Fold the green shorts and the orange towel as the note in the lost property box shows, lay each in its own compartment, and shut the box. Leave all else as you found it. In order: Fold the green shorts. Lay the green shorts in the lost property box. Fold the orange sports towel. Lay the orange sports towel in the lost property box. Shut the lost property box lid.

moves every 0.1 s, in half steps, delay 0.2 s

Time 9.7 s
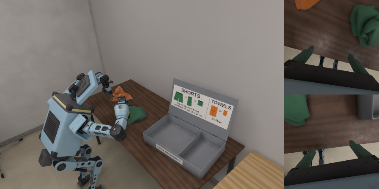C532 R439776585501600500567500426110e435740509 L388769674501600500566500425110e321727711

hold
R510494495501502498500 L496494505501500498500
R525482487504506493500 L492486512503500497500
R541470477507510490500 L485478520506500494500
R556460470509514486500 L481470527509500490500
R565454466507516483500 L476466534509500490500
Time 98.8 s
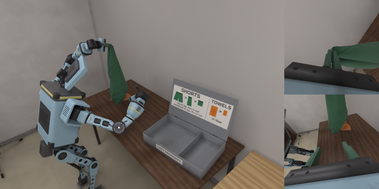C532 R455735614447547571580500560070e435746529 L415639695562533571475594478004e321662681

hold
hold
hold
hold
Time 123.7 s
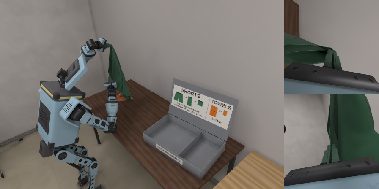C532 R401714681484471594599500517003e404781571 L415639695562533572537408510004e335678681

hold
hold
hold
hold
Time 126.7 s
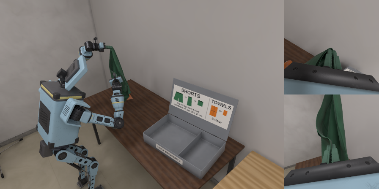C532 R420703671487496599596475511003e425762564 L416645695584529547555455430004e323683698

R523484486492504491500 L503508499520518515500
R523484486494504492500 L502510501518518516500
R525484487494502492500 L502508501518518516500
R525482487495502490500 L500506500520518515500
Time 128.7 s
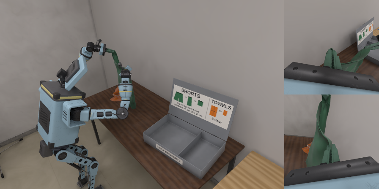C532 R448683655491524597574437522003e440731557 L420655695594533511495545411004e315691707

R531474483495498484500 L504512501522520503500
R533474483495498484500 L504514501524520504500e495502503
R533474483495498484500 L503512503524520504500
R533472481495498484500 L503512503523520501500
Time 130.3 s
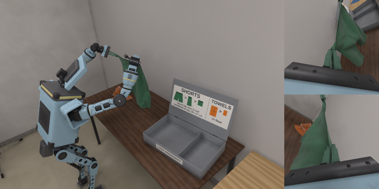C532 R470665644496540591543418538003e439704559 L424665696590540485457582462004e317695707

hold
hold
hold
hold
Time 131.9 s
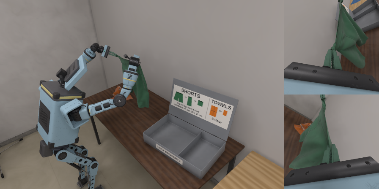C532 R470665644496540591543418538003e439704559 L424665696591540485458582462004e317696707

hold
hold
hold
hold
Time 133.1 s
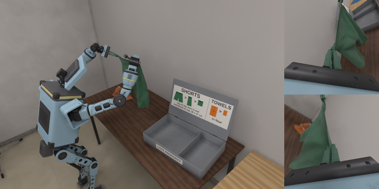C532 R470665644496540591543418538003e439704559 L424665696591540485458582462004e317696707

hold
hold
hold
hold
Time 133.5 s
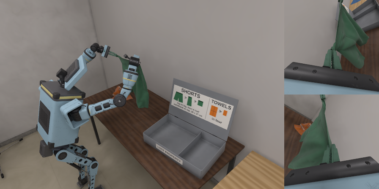C532 R470665644496540591543418538003e439704559 L424665696591540485458582462004e317696707

hold
hold
hold
hold
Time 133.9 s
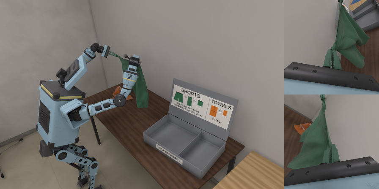C532 R470665644496540591543418538003e439704559 L424665696591540485458582462004e317696707

hold
hold
hold
hold
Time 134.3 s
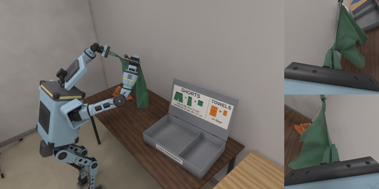C532 R470665644496540591543418538003e439704559 L424665696591540485458582462004e317696707

hold
hold
hold
hold
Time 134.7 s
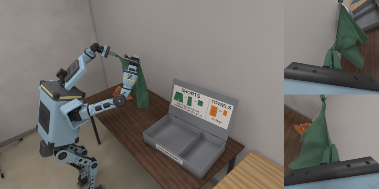C532 R470665644496540591543418538003e439704559 L424665696591540485458582462004e317696707

hold
hold
hold
hold
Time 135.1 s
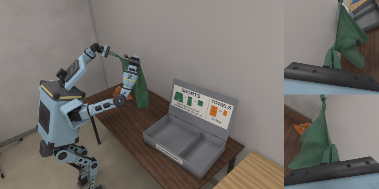C532 R470665644496540591543418538003e439704559 L424665696591540485458582462004e317696707

hold
hold
hold
hold
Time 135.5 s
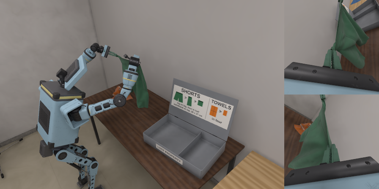C532 R470665644496540591543418538003e439704559 L424665696591540485458582462004e317696707

hold
hold
hold
L496500505486490504500
L496500505468484507500
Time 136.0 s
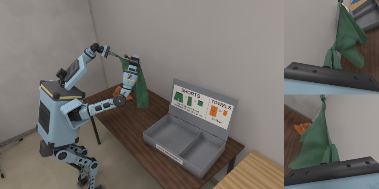C532 R470665644496540591543418538003e439704559 L424665696591540485458582462004e317696707

L494498504453476508500
L496500507440470510500
L496500505431466512500
L496500505431466512500e497498501
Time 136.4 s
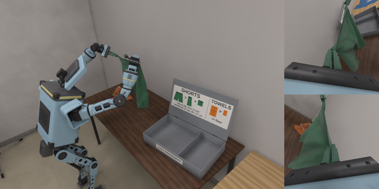C532 R471665644496540591543418538003e439704559 L423665696590540485460566437004e318696707

L496500505431466512500
R501498496 L496500505431466512500
L497500503429466511500
L497500501429466511500e497498501
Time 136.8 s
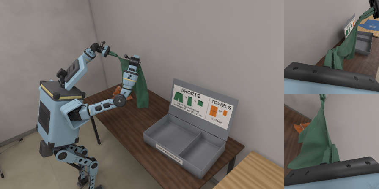C532 R471665644496540591543418538003e439704559 L423665696590540485475521405004e318696707

L499500502432468510500
L497498501432468510500
L497500501429466511500
L499498502429468511500
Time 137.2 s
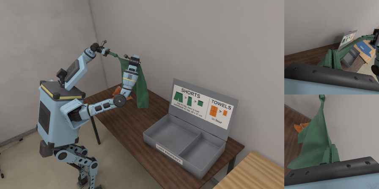C532 R471665643496540592543418538003e439704559 L423665697590540485498469405004e318697707

L500500500432468510500
L498500499432468510500
L498500499432468510500e497500501
L500498500432468510500
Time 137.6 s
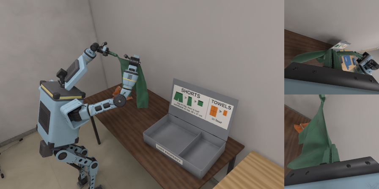C532 R471665643496540592543418538003e439704559 L423665697590540486523427436004e319697706

L500498500432470510500
L500502500432470510500
L498500499432468510500
L498498499432468510500
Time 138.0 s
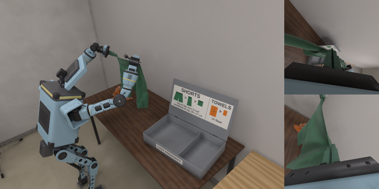C532 R471665643496540592543418538003e439704559 L423665697590541486539409488004e319698706

L500498500432468510500e503500499
L500500500432468510500
L498500499432468510500
L498498499434470508500
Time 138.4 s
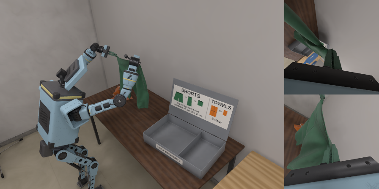C532 R471665643496540592543418538003e439704559 L423665697590541486543421543004e320698706

L500498500446476506500
L500500500461482504500e499496502
L500500500480490504500
hold
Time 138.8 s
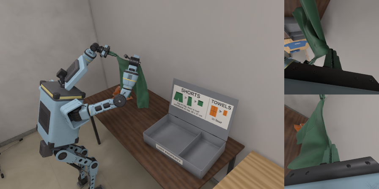C532 R471665643496540592543418538003e439704559 L423665697590540486534451580004e320699706

hold
hold
hold
hold
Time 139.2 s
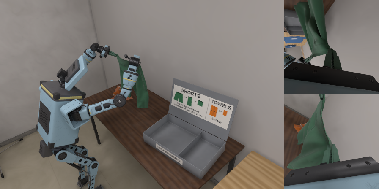C532 R471665643496540592543418538003e439704559 L423665697590541486533456584004e320698706

hold
hold
hold
hold
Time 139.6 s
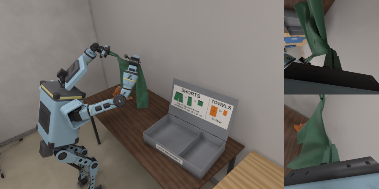C532 R471665643496540592543418538003e439704559 L423665697590541486533456584004e320698706

hold
hold
hold
hold
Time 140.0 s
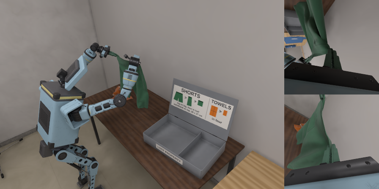C532 R471665643496540592543418538003e439704559 L423665697590541486533456584004e320698706

hold
hold
hold
hold
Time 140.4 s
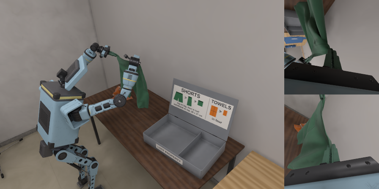C532 R471665643496540592543418538003e439704559 L423665697590541486533456584004e320698706

hold
hold
hold
hold
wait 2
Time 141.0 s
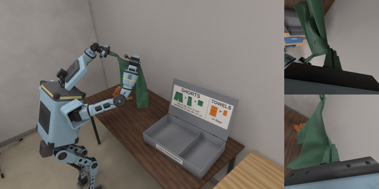C532 R471665643496540592543418538003e439704559 L423665697590541486533456584004e320698706

hold
R489500490 L489498490
R478500478 L475500479
R469504467 L466504470503502499500
R462508462 L461508464505504497500
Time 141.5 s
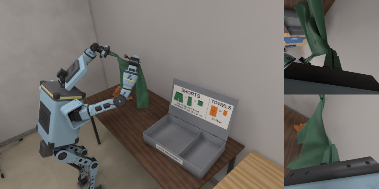C532 R469665642497540592543418538003e440706557 L422665695590541486533456584004e318699707

R466512468 L466510468505504497500
R480512483 L481512481504502499500
R527514521502502494500 L526516523507496498500
R577518562504506489500 L573522568508492496500
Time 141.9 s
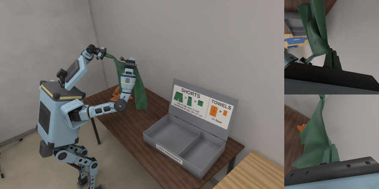C532 R462667635497540592543418537003e441712551 L414667689591540486534452581004e314703710

R601528585506508487500 L598532588506492494500e541498476
R605534591507510485500 L598538593506490494500
R600536582507510485500 L590538588506488494500
R585538569507510485500 L579540574507488492500
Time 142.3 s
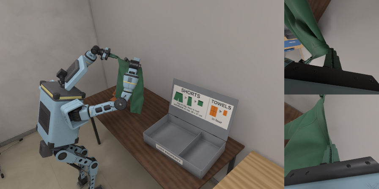C532 R478673648503537593538414534003e439709563 L430672703592538492528448580004e323703705

R575540560507512485500 L570544564505486491500
R564554550506512487500 L556558556502486492500
R544586533506510489500 L538586539502488492500
R522618516503510490500e516604476 L517618518502488494500e484584524
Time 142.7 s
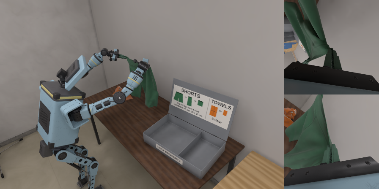C532 R496682663512533594531409528003e435705574 L447682718594533502518444581004e332704697

R501640496502506494500e518628445 L497640497e461604538
R482646484e509626432 L481646481e451610535
R467656471499498502500 L467654471500502500500e445612527
R448664454496498507500 L450662454503504505500e432610522
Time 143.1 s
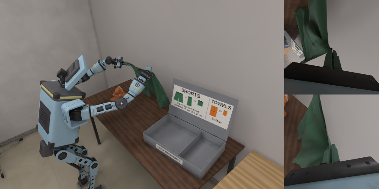C532 R499709666519531593528407525003e438730565 L449709721595531508512443581004e326725704

R431670440493498510500 L434668439503506511500e422606515
R413668424486498517500 L416668421503508518500e417598509
R400656411481498521500 L403654408503510522500e415584504
R397638408477498524500 L398638404502512526500e426592482
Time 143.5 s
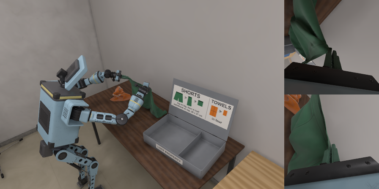C532 R487745655517536592533410529003e433753542 L437745710593536506517442580004e309748707

R400618411477498524500 L403616408502514526500e438604457
R407602416477500524500 L408600414505514525500e443582461
R411592419478500522500 L412588419505514523500e445550476
R416582422477502520500 L417580425505512523500e452546472
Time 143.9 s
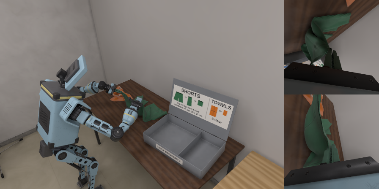C532 R466773635510552585548422541003e425759518 L416773690585552499534445576004e294768701

R421576426477502518500 L420576428503512524500e457540471
R426570428479502519500 L424568429501512523500e462528481
R430564431480502517500 L428562435501510521500e464518488
R434558437479502514500 L433558441500508521500e470514488
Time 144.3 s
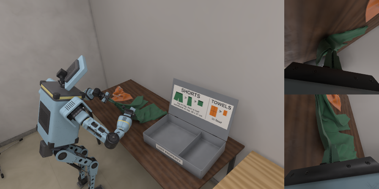C532 R448791619503565576558437551003e419755502 L398790673575565494550449570004e284776696

R439550441479504514500 L438550444500508521500e476520477
R444546444479504512500 L441544448498506518500e477530465
R448540447482502511500 L445538449497506516500
R455532456487502508500 L453530458498504514500
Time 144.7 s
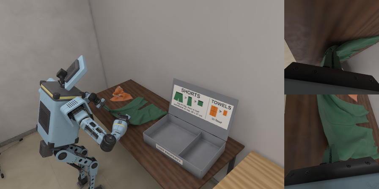C532 R433803605497576565566452558003e416749494 L383802660564576490561458567004e277781691

R465524466489502507500 L462524467498502512500
R480514479 L480516479
R492506491
hold
